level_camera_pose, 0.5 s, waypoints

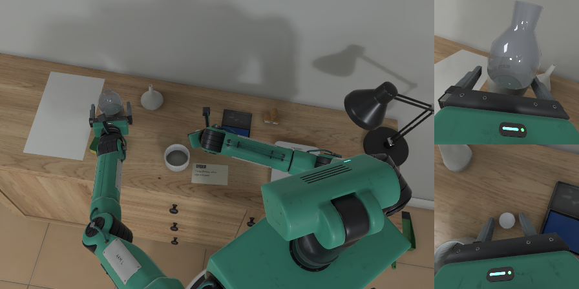R 47 1434 759, -20 82 53, 93 -1 37, 56. L -265 1357 812, -14 27 95, 99 1 14, 110. Camera 1456, 7 89 45, 100 -8 0
R512858440480582553593499537056 L434839453486527595599501514110

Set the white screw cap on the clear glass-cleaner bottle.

R512858440480582553593499537000 L434839453486527595599501514067
